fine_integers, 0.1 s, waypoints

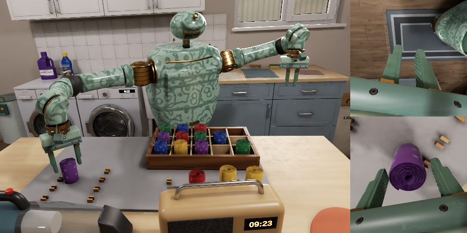R 404 -627 73, 0 0 -100, 22 -98 0, 64. L 433 340 213, 0 -1 -100, -69 -72 0, 20. Base. Camera 1189 -576 504, -85 38 -37, 42 91 -4
40442,-62717,7296,-31187,-3497,-22,6421,43293,34010,21280,29131,-11643,48,2020,0,0,0

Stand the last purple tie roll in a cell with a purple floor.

40416,-62710,7303,-31221,-3497,37,4044,43238,33999,21292,29113,-11708,-20,2020,-24,14,-3
